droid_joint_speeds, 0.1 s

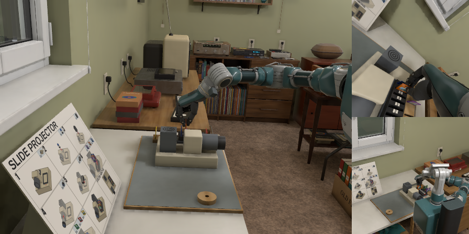R joints 75 57 -74 106 49 -73 46, 601 -233 134, 5 -14 -99, 100 3 4, 0, tips 14 41 124, 24 53 125, 6 55 126, -10 43 56, -22 42 51. Torso joints 576. Camera 460 1011 555, 14 -94 -31, -99 -16 4

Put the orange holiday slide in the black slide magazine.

[-0.01, 0.01, 0.05, -0.07, 0.20, 0.07, -0.05, 1.00, 0.000, 0.000, 0.000, 0.000, 0.000, 0.000, 0.000, 0.000, 0.000, 0.000, 0.000, 0.000, 0.000, 0.000, 0.000, 0.000]
